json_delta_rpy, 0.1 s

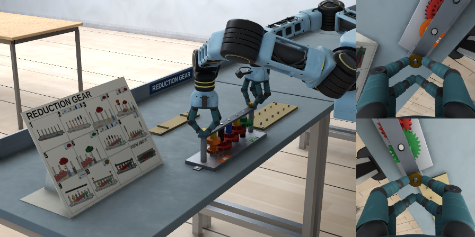R 467 -103 123, 0 0 -100, 92 -38 0, 17, tips 18 -17 130, 19 16 131, -19 5 126, -19 -5 126. L 463 246 124, 0 1 -100, -85 -53 -1, 17, tips 19 17 130, 19 -17 131, -19 -5 126, -19 5 126. Base. Camera -384 1598 733, 54 -77 -34, -82 -57 0

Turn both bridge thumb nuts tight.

{"right": {"position": {"x": -1.4, "y": 0.2, "z": 0.0}, "rotation": {"roll": 0.0, "pitch": 0.0, "yaw": -3.0}, "grip": 0.02}, "left": {"grip": 0.02}}
